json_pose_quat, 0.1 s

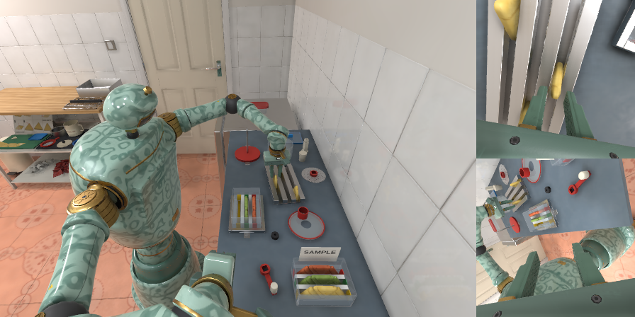R 483 -348 307, -3 71 -71, 0 -71 -71, 46. L 549 263 66, 0 0 -100, -96 -27 0, 25. Base. Camera 574 -596 790, -18 78 -59, 98 20 -4
{"right": {"position": [0.483, -0.348, 0.307], "rotation": [0.384, -0.923, -0.005, 0.011], "gripper": 0.046}, "left": {"position": [0.549, 0.263, 0.066], "rotation": [0.001, 0.797, -0.604, 0.002], "gripper": 0.025}, "base": [0.000, 0.000, 0.000]}

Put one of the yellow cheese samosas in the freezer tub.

{"right": {"position": [0.483, -0.349, 0.307]}, "left": {"position": [0.549, 0.263, 0.058], "rotation": [0.000, 0.797, -0.604, 0.003], "gripper": 0.011}}
